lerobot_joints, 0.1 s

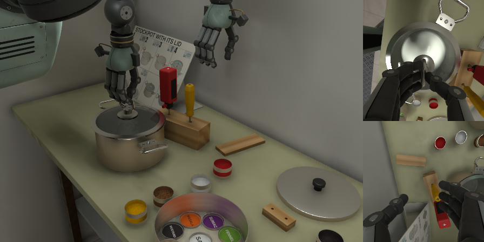R joints 110 16 -117 80 -73 23 -18, 603 -106 288, 0 0 -100, -99 15 0, 58, tips 0 -39 145, 23 37 146, 0 37 146, -23 37 146. L joints 105 14 -117 121 -64 1 19, 391 46 192, 0 1 -100, 99 10 1, 2, tips 0 10 145, 23 -10 147, 0 -10 147, -23 -9 145. Torso joints 890. Base. Camera -158 -659 588, 65 59 -47, 67 -74 0
{"right_j1.pos": 110.4, "right_j2.pos": 15.8, "right_j3.pos": -116.7, "right_j4.pos": 80.1, "right_j5.pos": -72.8, "right_j6.pos": 22.6, "right_j7.pos": -18.4, "right_grip.pos": 46, "right_thumb_x.pos": 0.0, "right_thumb_y.pos": -38.8, "right_thumb_z.pos": 144.7, "right_index_x.pos": 23.0, "right_index_y.pos": 37.1, "right_index_z.pos": 146.3, "right_middle_x.pos": 0.0, "right_middle_y.pos": 37.0, "right_middle_z.pos": 146.3, "right_ring_x.pos": -23.0, "right_ring_y.pos": 37.3, "right_ring_z.pos": 146.2, "left_j1.pos": 105.1, "left_j2.pos": 14.3, "left_j3.pos": -116.7, "left_j4.pos": 120.6, "left_j5.pos": -63.8, "left_j6.pos": 1.2, "left_j7.pos": 19.0, "left_grip.pos": 2, "left_thumb_x.pos": 0.0, "left_thumb_y.pos": 10.4, "left_thumb_z.pos": 145.0, "left_index_x.pos": 23.0, "left_index_y.pos": -9.8, "left_index_z.pos": 147.1, "left_middle_x.pos": 0.0, "left_middle_y.pos": -9.7, "left_middle_z.pos": 146.7, "left_ring_x.pos": -23.0, "left_ring_y.pos": -8.5, "left_ring_z.pos": 145.2, "t1.pos": 889.7, "forward.pos": 0.0, "left.pos": 0.0, "turn_left.pos": 0.0}

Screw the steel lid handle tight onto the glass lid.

{"right_j1.pos": 110.3, "right_j2.pos": 15.8, "right_j3.pos": -116.7, "right_j4.pos": 80.1, "right_j5.pos": -72.8, "right_j6.pos": 22.6, "right_j7.pos": -18.4, "right_grip.pos": 46, "right_thumb_x.pos": 0.0, "right_thumb_y.pos": -38.7, "right_thumb_z.pos": 144.6, "right_index_x.pos": 23.0, "right_index_y.pos": 37.6, "right_index_z.pos": 146.4, "right_middle_x.pos": 0.0, "right_middle_y.pos": 37.1, "right_middle_z.pos": 146.1, "right_ring_x.pos": -23.0, "right_ring_y.pos": 37.7, "right_ring_z.pos": 146.2, "left_j1.pos": 105.2, "left_j2.pos": 14.0, "left_j3.pos": -116.6, "left_j4.pos": 120.3, "left_j5.pos": -63.9, "left_j6.pos": 1.2, "left_j7.pos": 18.8, "left_grip.pos": 0, "left_thumb_x.pos": 0.0, "left_thumb_y.pos": -20.6, "left_thumb_z.pos": 125.0, "left_index_x.pos": 23.0, "left_index_y.pos": 8.7, "left_index_z.pos": 138.9, "left_middle_x.pos": 0.0, "left_middle_y.pos": 8.3, "left_middle_z.pos": 138.3, "left_ring_x.pos": -23.0, "left_ring_y.pos": 8.3, "left_ring_z.pos": 136.6, "t1.pos": 889.8, "forward.pos": -0.1, "left.pos": -0.2, "turn_left.pos": 0.0}
